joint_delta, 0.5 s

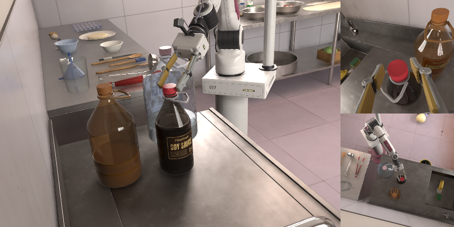R joints -7 24 98 -80 15 -91, 742 22 299, 82 -15 -55, -18 -98 0, 59. Camera 1620 459 674, -80 -41 -44, -42 91 -8

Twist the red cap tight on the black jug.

R579495515363295507500
